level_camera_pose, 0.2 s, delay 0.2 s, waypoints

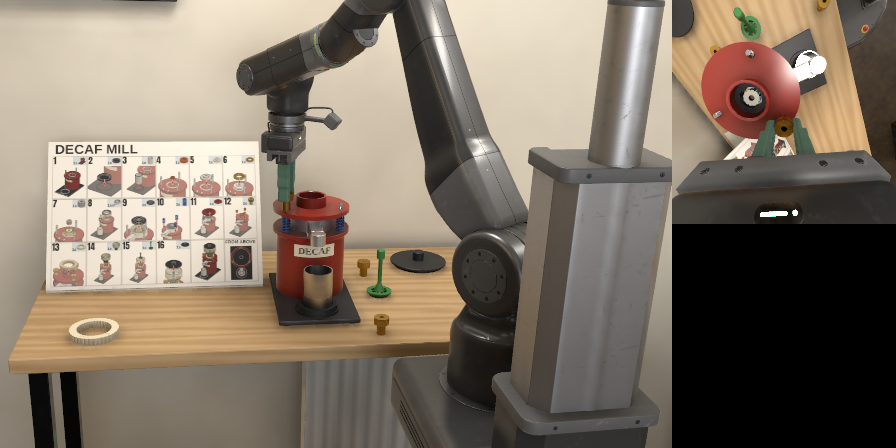R -79 437 1489, 0 100 0, -19 0 -98, 24. Base. Camera 652, 1 32 95, 100 -3 0
R480609622500600500481500402024 B500500500

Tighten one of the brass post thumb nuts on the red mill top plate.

R480609622500600500458500409034 B500500499
